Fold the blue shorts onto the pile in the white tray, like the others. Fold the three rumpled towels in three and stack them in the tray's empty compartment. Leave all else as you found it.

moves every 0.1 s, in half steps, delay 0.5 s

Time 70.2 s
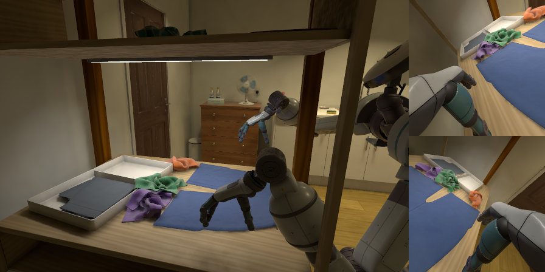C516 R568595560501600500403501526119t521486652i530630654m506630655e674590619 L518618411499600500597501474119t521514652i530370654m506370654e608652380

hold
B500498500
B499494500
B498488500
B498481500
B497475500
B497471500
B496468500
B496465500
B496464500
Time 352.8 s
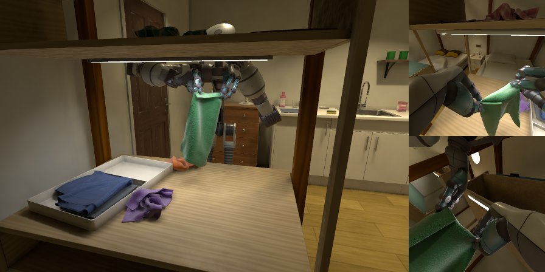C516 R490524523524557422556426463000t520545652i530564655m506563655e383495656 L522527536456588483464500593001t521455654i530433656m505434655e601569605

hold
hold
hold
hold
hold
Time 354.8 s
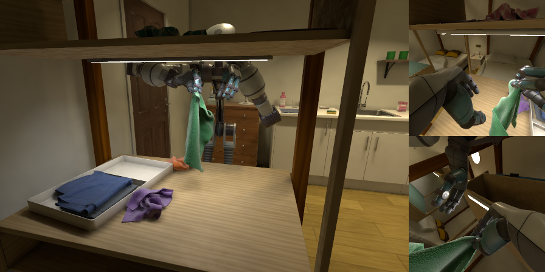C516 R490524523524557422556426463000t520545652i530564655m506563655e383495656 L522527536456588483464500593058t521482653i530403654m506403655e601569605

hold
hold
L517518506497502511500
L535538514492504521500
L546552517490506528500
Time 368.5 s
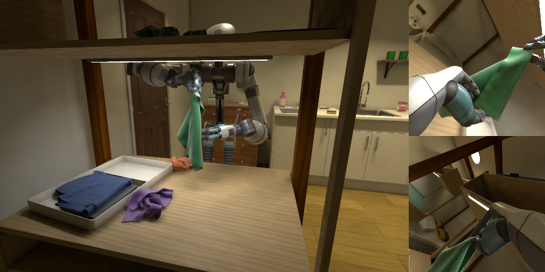C516 R490524523524557422556426463000t520545652i530564655m506563655e383494656 L494575535403511521521499598042t521474653i530411655m506411654e602608647

hold
hold
hold
hold
hold
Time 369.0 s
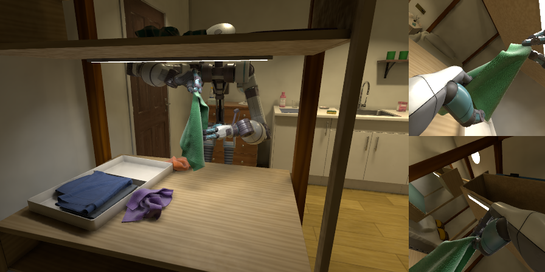C516 R490524523524557422556426463000t520545652i530564655m506563655e383495656 L493575536403511521521500598042t521474653i530411655m506411654e601608647

hold
hold
hold
hold
hold
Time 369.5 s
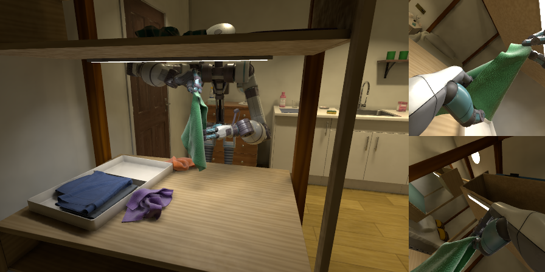C516 R490524523524557422556426463000t520545652i530564655m506563655e383495656 L493575536403511521521500598042t521474653i530411655m506411654e601608647

hold
hold
hold
hold
hold
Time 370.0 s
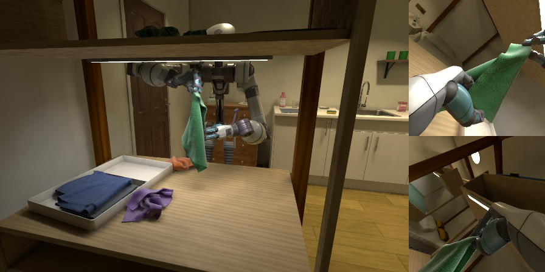C516 R490524523524557422556426463000t520545652i530564655m506563655e383495656 L493575536403511521521500598042t521474653i530411655m506411654e601608647

hold
hold
hold
hold
hold
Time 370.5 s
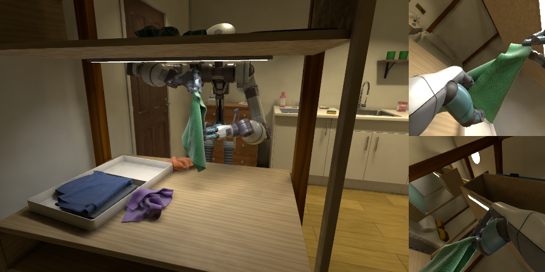C516 R490524523524557422556426463000t520545652i530564655m506563655e383495656 L493575536403511521521500598042t521474653i530411655m506411654e601608647

hold
hold
hold
hold
hold
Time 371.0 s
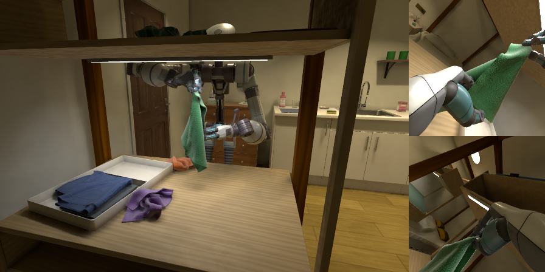C516 R490524523524557422556426463000t520545652i530564655m506563655e383495656 L493575536403511521521500598042t521474653i530411655m506411654e601608647

hold
hold
hold
hold
hold
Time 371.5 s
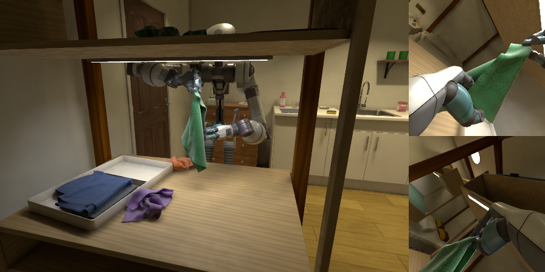C516 R490524523524557422556426463000t520545652i530564655m506563655e383495656 L493575536403511521521500598042t521474653i530411655m506411654e601608647

hold
hold
hold
hold
hold
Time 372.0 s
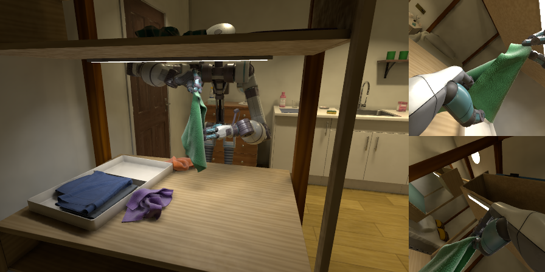C516 R490524523524557422556426463000t520545652i530564655m506563655e383495656 L493575536403511521521500598042t521474653i530411655m506411654e601608647

hold
hold
hold
hold
hold
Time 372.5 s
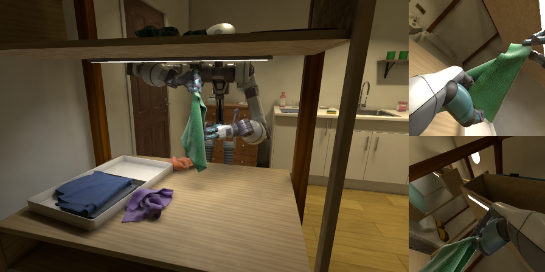C516 R490524523524557422556426463000t520545652i530564655m506563655e383495656 L493575536403511521521500598042t521474653i530411655m506411654e601608647

hold
Lt500497500i500504500m500502500
Lt500495500i500506500m500505500
Li500506500
Lt500496500i500506500m500505500
Lt500497500i500506500m500505500
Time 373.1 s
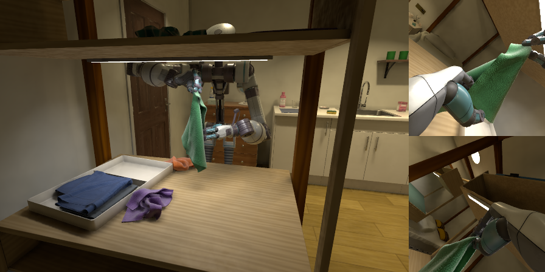C516 R490524523524557422556426463000t520545652i530564655m506563655e383495656 L493575536403511521521500598042t521474653i530411655m506411654e601608647

Lt500497500i500506500m500505500
Lt500496500i500507500m500505500
Lt500496500i500507500m500505500
Lt500496500i500507499m500505500
Lt500496500i500507499m500505500
